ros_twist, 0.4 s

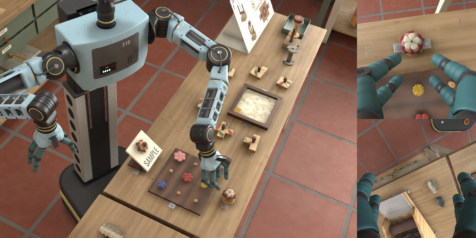R 353 -386 327, 0 0 -100, 0 100 0, 112, tips 19 -66 131, 19 66 131, -19 66 131, -19 -66 131. L 617 121 89, 42 14 -90, 31 -95 0, 41, tips 19 28 131, 19 -29 131, -19 -29 131, -19 28 131. Base. Camera 1248 -692 1508, -50 46 -74, 61 79 8

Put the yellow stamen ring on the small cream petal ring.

right_twist: {linear: {x: 0.000, y: -0.001, z: 0.000}, angular: {x: 0.00, y: 0.00, z: 0.00}}
right_gripper: {position: 0.112}
right_thumb: {thumb_x: 0.000, thumb_y: 0.000, thumb_z: 0.000}
right_index: {index_x: 0.000, index_y: 0.000, index_z: 0.000}
right_middle: {middle_x: 0.000, middle_y: 0.000, middle_z: 0.000}
right_ring: {ring_x: 0.000, ring_y: 0.000, ring_z: 0.000}
left_twist: {linear: {x: -0.031, y: -0.015, z: -0.104}, angular: {x: -0.01, y: -0.01, z: 0.00}}
left_gripper: {position: 0.041}
left_thumb: {thumb_x: 0.000, thumb_y: 0.000, thumb_z: 0.000}
left_index: {index_x: 0.000, index_y: 0.000, index_z: 0.000}
left_middle: {middle_x: 0.000, middle_y: 0.000, middle_z: 0.000}
left_ring: {ring_x: 0.000, ring_y: 0.000, ring_z: 0.000}
cmd_vel: {linear: {x: 0.000, y: 0.000}, angular: {z: 0.000}}
